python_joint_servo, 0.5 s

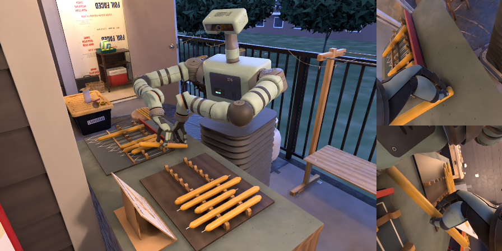R joints 79 49 -65 104 88 -57 -10, 531 -27 941, 43 1 -90, -1 100 1, 15, tips 12 26 104, 18 54 105, 2 54 105. L joints 88 29 -76 108 98 -93 46, 396 -36 887, 5 45 -89, -23 88 43, 5, tips 14 -30 104, 17 -45 104, 4 -49 105. Torso joints 219. Base. Camera 1080 710 1468, -63 -64 -44, -70 71 -4
right.servo_j([1.376, 0.848, -1.132, 1.821, 1.542, -0.990, -0.168])
right.gripper.move(0.015)
right.move_thumb(0.012, 0.026, 0.104)
right.move_index(0.018, 0.054, 0.105)
right.move_middle(0.002, 0.054, 0.105)
left.servo_j([1.539, 0.513, -1.331, 1.888, 1.711, -1.629, 0.800])
left.gripper.move(0.005)
left.move_thumb(0.014, -0.030, 0.104)
left.move_index(0.017, -0.045, 0.104)
left.move_middle(0.004, -0.049, 0.105)
torso.move(0.219)
base.move(0.000, 0.000, 0.000)

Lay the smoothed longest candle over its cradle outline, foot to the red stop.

right.servo_j([1.650, 0.671, -1.352, 1.729, 1.577, -1.443, 0.289])
right.gripper.move(0.000)
right.move_thumb(0.015, 0.045, 0.097)
right.move_index(0.018, 0.043, 0.101)
right.move_middle(0.003, 0.048, 0.103)
left.servo_j([1.217, 0.719, -1.112, 2.047, 1.530, -1.225, 0.287])
left.gripper.move(0.000)
left.move_thumb(0.013, -0.034, 0.103)
left.move_index(0.017, -0.046, 0.104)
left.move_middle(0.004, -0.048, 0.104)
base.move(0.000, 0.000, -0.003)
